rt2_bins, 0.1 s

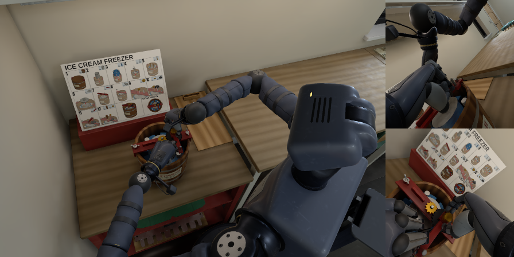R 530 -68 252, 0 0 -100, 98 -22 0, 35, tips 15 22 124, 24 72 125, 6 72 126, -10 40 66, -21 40 59. L 462 -7 238, 14 -66 -74, -17 72 -67, 0, tips 21 -44 80, 18 -48 125, 6 -44 74, -10 -40 67, -22 -39 60. Base. Camera 101 396 1063, 36 -51 -78, -76 -64 6

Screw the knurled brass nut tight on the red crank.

0 128 128 128 128 128 128 163 128 128 128 128 128 128 128 128 128 128 128 128 128 128 128 128 128 128 128 128 128 255 128 128 128 128 128 128 128 128 128 128 128 128 128 128 128 128 128 128
